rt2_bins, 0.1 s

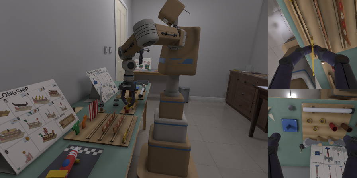R 307 -351 314, 0 0 -100, 0 100 0, 126, tips 0 -74 146, 0 74 147. L 280 382 118, 0 1 -100, 95 -31 0, 0, tips 0 7 145, 0 -6 146. Base. Camera 113 1166 423, 17 -95 -25, -98 -18 2

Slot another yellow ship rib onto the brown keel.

0 128 128 128 128 128 128 0 128 128 128 128 128 128 131 116 133 129 128 115 255 128 128 128 128 128 128 128 128 128
